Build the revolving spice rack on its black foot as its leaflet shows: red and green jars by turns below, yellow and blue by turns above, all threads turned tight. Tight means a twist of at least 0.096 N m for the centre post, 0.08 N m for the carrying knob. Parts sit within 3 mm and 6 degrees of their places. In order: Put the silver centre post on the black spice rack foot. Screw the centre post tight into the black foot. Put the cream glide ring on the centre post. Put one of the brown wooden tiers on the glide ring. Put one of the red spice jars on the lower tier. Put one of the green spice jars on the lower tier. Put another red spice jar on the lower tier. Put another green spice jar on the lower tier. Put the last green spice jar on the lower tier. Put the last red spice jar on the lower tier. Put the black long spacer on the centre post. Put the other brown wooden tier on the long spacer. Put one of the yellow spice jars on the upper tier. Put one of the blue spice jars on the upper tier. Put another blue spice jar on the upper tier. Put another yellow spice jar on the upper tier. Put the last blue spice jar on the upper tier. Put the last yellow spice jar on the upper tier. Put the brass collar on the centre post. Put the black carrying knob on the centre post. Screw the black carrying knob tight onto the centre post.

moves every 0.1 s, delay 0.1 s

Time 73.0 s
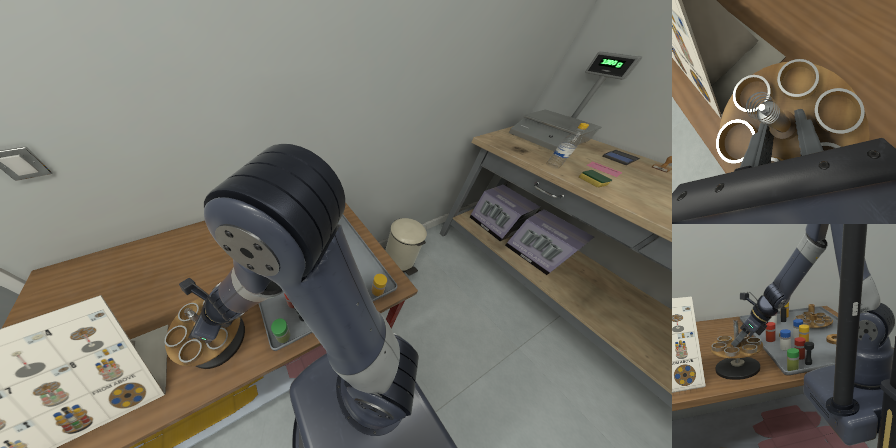C546 R412651305436577505509500600028e484532288

R501524501
R501517500
R501512500
R501505500
R502501500500500501510
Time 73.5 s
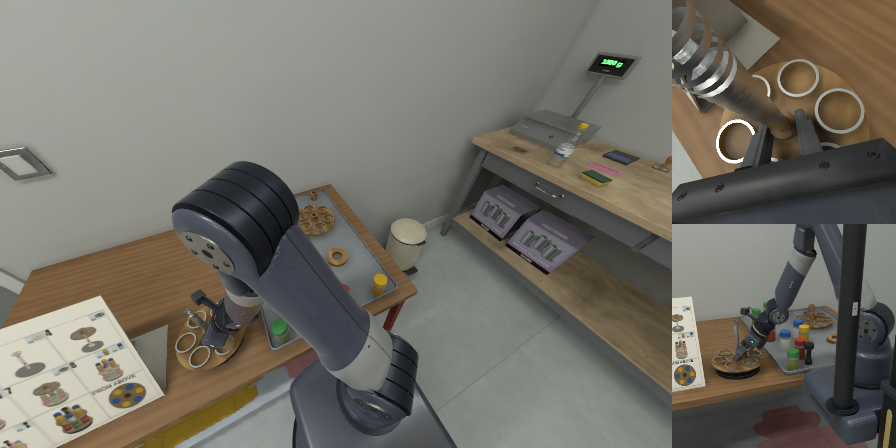C546 R412662305436577506509500600028e476537291

R501499500
R501499500500500500500
hold
hold
hold
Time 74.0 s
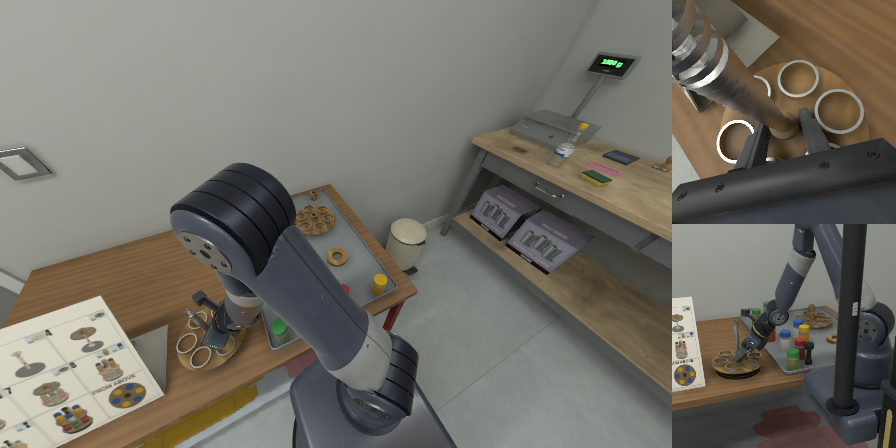C546 R412662305436577506508500600038e476537291

R501488500
R501475500
R502469499
R501468500
R501467500
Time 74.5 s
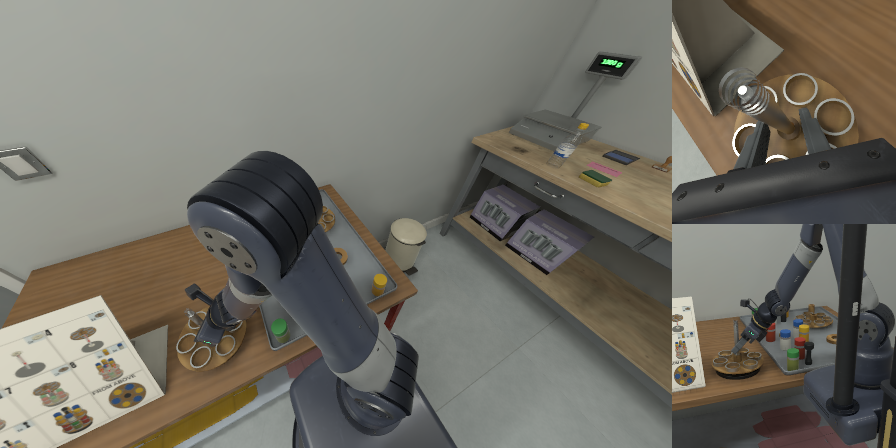C546 R412650305436576506508500600038e487530287

R502468501
R502471501
R502471501499501500500
R503468501
R505467502500502499500
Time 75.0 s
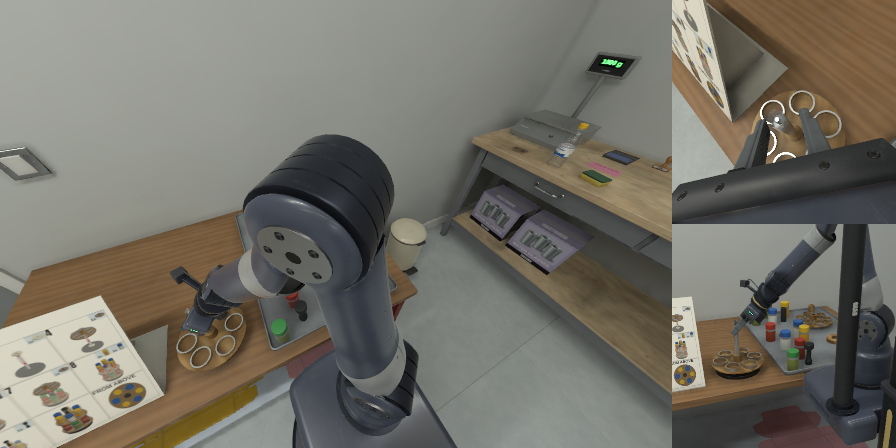C546 R412633305436576505509500600038e502525281

R514467505500505496500
R525471509499509494500
R540487514498515492500
R552506518497519490500
R558516520497521488500
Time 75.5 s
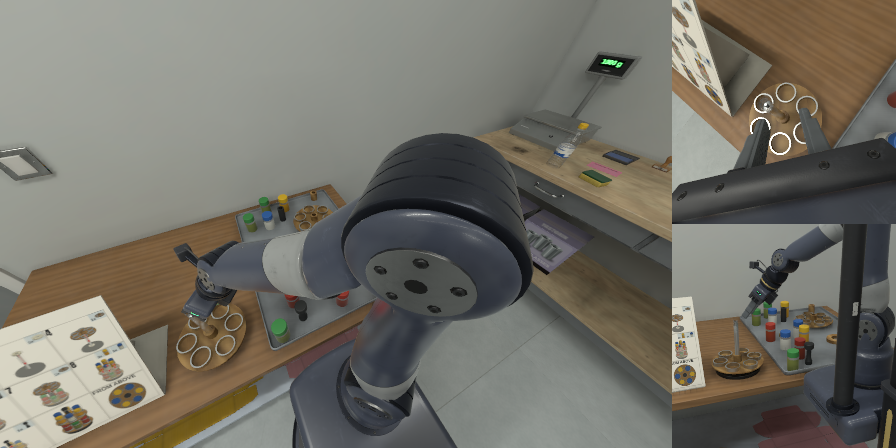C546 R428623310447584515529501596038e520522273

R558517519496521488500
R559517519494522489500
R558517518493522489518
R558518517493522489500
R558518516493521490500
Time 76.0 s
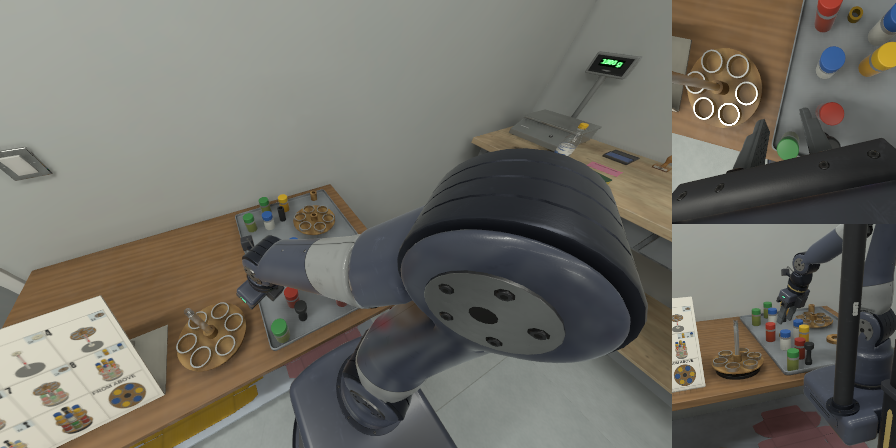C546 R459632320473594522564501577049e526522269

R559517516491521491500
R558516516490521492500
R557517515490521492500
R556517514490521493500
R554516513490521494500
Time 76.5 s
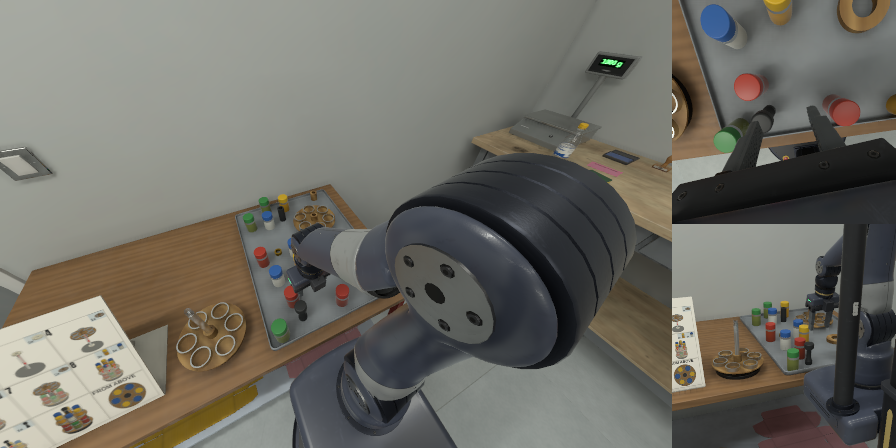C546 R489641329493599511588501547056e523522271

R549514512490519495500
R537515509492514496500
R522515505496508498500
R510510502498504499500
R503504500499501499500
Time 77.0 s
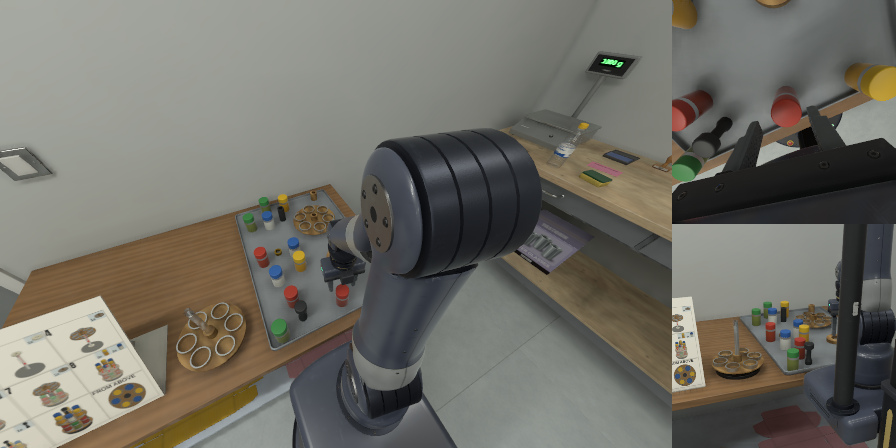C546 R506648333499600500597501526056e520522282

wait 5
R500500500
hold
hold
R500508500
R500516499500501500500
